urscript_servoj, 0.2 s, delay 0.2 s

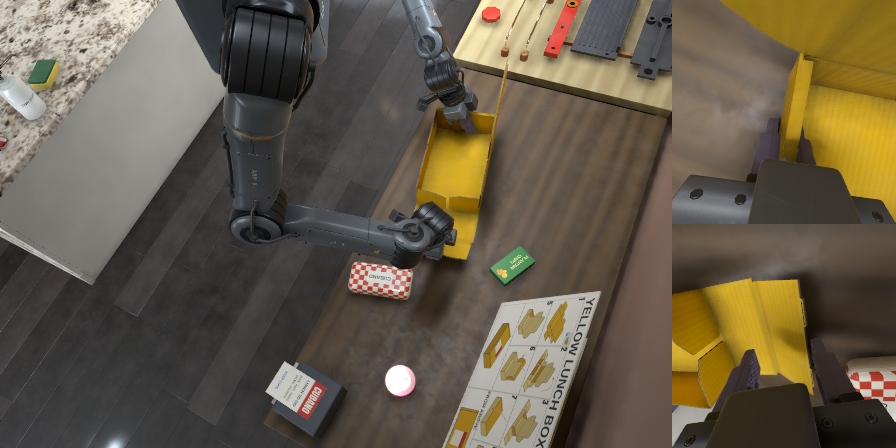R joints -23 8 4 94 -49 -58 60, 258 -212 871, 6 25 -97, -25 -93 -25, 59. L joints 27 33 -92 78 -4 -40 80, 370 150 823, 39 -9 -92, -25 -97 -1, 13. Torso joints 695. Base. Camera 230 -734 2015, -17 45 -88, 98 3 -17
servoj([-0.4031, 0.1465, 0.0676, 1.6440, -0.8488, -1.0107, 1.0425]) # right
rq_move(96) # right
servoj([0.4702, 0.5697, -1.5972, 1.3579, -0.0671, -0.6957, 1.4031]) # left
rq_move(219) # left
set_torso([0.695])
set_base([0.000, 0.000, 0.0000])

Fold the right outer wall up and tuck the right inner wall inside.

servoj([-0.3411, 0.1469, -0.1300, 1.5406, -0.5657, -1.0201, 0.9465]) # right
servoj([0.4656, 0.5533, -1.6104, 1.3346, -0.0373, -0.6961, 1.3938]) # left
rq_move(229) # left
